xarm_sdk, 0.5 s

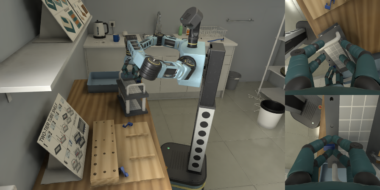R 417 0 208, -9 13 -99, 85 53 0, 0, tips 19 -7 131, 19 5 132, -19 6 131, -19 -7 131. L 411 207 321, 0 0 -100, 100 0 0, 34, tips 19 25 132, 19 -25 131, -19 -24 131, -19 24 131. Base. Camera 49 1370 859, 21 -85 -49, -97 -25 2
right.set_servo_cartesian([416.7, 0.3, 207.6, -179.8, -8.9, 122.2])
right.set_gripper_position(0)
right.move_thumb(18.7, -7.3, 131.3)
right.move_index(18.6, 5.4, 131.5)
right.move_middle(-18.6, 6.3, 131.5)
right.move_ring(-18.6, -6.6, 131.4)
left.set_servo_cartesian([411.0, 206.9, 320.6, 180.0, 0.2, 89.9])
left.set_gripper_position(257)
left.move_thumb(19.0, 25.1, 131.6)
left.move_index(18.6, -24.8, 131.2)
left.move_middle(-18.6, -24.2, 130.9)
left.move_ring(-18.6, 24.0, 130.8)
base.move(0.0, 0.0, 0.0)

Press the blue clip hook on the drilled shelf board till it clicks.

right.set_servo_cartesian([416.2, 0.4, 194.7, -179.9, -8.9, 122.1])
right.move_thumb(18.7, -3.8, 129.6)
right.move_index(18.6, -1.1, 128.6)
right.move_middle(-18.6, -0.2, 128.5)
right.move_ring(-18.6, 0.2, 128.5)
left.set_servo_cartesian([411.2, 207.0, 320.4, 180.0, 0.2, 89.9])
left.set_gripper_position(258)
left.move_index(18.6, -25.6, 131.1)
left.move_middle(-18.6, -23.7, 131.1)
left.move_ring(-18.6, 24.0, 130.7)
base.move(0.1, 0.1, 0.0)
